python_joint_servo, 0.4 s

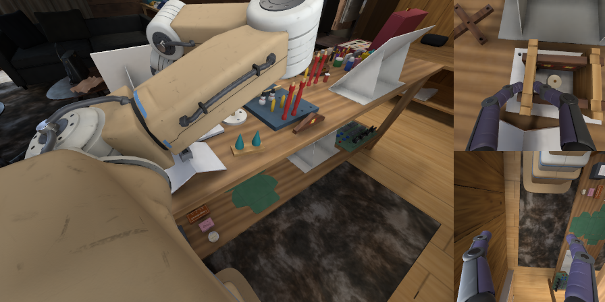R joints 143 19 -107 99 -83 45 76, 367 -177 211, 0 0 -100, 0 100 0, 126, tips 0 -74 146, 0 74 147. L joints 114 -9 85 134 56 3 -37, 206 600 107, -8 51 -86, 100 9 -3, 14, tips 0 13 145, 0 -17 146. Torso joints 348. Base. Head 55 45. Camera 86 67 445, 40 58 -71, 82 -57 0
right.servo_j([2.501, 0.327, -1.876, 1.732, -1.452, 0.785, 1.327])
right.gripper.move(0.126)
right.move_thumb(0.000, -0.074, 0.146)
right.move_index(0.000, 0.074, 0.147)
left.servo_j([1.983, -0.159, 1.477, 2.333, 0.970, 0.047, -0.649])
left.gripper.move(0.014)
left.move_thumb(0.000, 0.013, 0.145)
left.move_index(0.000, -0.017, 0.146)
torso.move(0.348)
base.move(0.000, 0.000, 0.000)
head.move(0.961, 0.786)

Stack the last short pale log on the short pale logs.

left.servo_j([1.981, -0.153, 1.479, 2.329, 0.970, 0.044, -0.649])
left.gripper.move(0.000)
left.move_thumb(0.000, 0.006, 0.142)
left.move_index(0.000, -0.006, 0.143)
